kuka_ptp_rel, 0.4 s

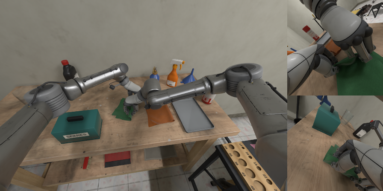R joints 75 46 -92 112 61 -33 24, 588 -1 187, 1 3 -100, 34 94 3, 1, tips 18 45 132, 25 62 135, 6 61 134, -11 47 60. L joints 74 24 -67 64 111 -68 -65, 682 -36 187, -1 -3 -100, 33 94 -3, 1, tips 18 -44 133, 25 -61 135, 7 -62 135, -11 -47 60. Torso joints 751. Base. Head -8 42. Camera 140 -12 735, 73 -10 -67, -14 -99 0

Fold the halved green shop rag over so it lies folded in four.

R: PTP_REL {A1 -0.08, A2 -0.22, A3 0.05, A4 -0.12, A5 -0.16, A6 -0.08, A7 0.13}
R: GRIP(0.2)
R: SET_thumb({thumb_x 0.0, thumb_y -1.9, thumb_z 1.1})
R: SET_index({index_x 0.3, index_y 1.1, index_z 1.0})
R: SET_middle({middle_x 0.3, middle_y 0.9, middle_z 0.9})
L: PTP_REL {A1 0.02, A2 -0.08, A3 0.10, A4 -0.37, A5 0.04, A6 -0.18, A7 -0.26}
L: GRIP(0.0)
L: SET_thumb({thumb_x -1.0, thumb_y 2.5, thumb_z 0.6})
L: SET_index({index_x 0.5, index_y -1.5, index_z -0.3})
L: SET_middle({middle_x -0.5, middle_y -1.5, middle_z 0.4})
L: SET_ring({ring_x 0.0, ring_y 1.1, ring_z 1.0})
